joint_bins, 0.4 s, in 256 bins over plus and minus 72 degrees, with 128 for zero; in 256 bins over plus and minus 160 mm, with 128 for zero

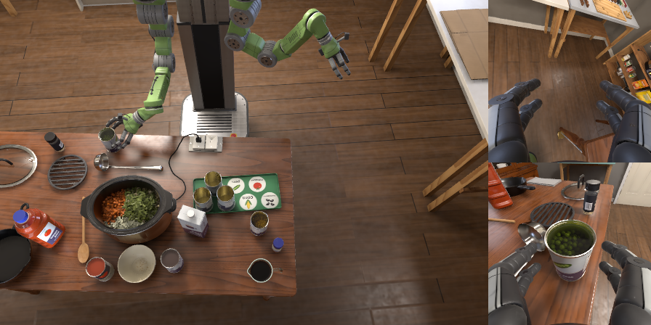R joints 3 -25 48 84 97 96 -56, 485 -417 83, 30 -81 -50, -94 -34 0, 99, tips 18 -58 147, 18 57 147, -18 57 147, -18 -57 147. L joints 69 -13 72 94 136 137 -118, 281 626 303, 38 60 -70, 92 -17 35, 91, tips 18 54 146, 18 -53 147, -18 -54 147, -18 54 146. Torso joints 620. Base. Camera 1360 167 1551, -45 1 -90, 2 100 1

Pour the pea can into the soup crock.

134 133 122 122 133 118 134 200 128 128 128 128 128 128 128 128 128 128 128 128 128 128 128 128 128 128 128 183 128 128 128 128 128 128 128 128 128 128 128 128 128 128 128 128
